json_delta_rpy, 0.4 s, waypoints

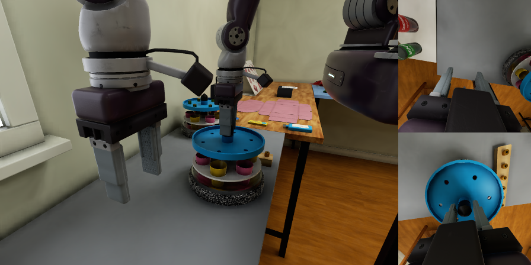R 357 11 172, -1 0 -100, 2 -100 0, 39. L 383 340 211, 0 0 -100, -1 -100 0, 55. Base. Camera 209 515 370, 39 -84 -38, -91 -42 -1

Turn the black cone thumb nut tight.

{"right": {"position": {"x": 0.1, "y": 0.0, "z": -0.6}, "rotation": {"roll": 0.1, "pitch": 0.2, "yaw": 47.9}}, "left": {"rotation": {"roll": -0.2, "pitch": -0.2, "yaw": 0.0}}, "base": {"forward": 0.1, "left": 0.0, "turn_left": 0.0}}
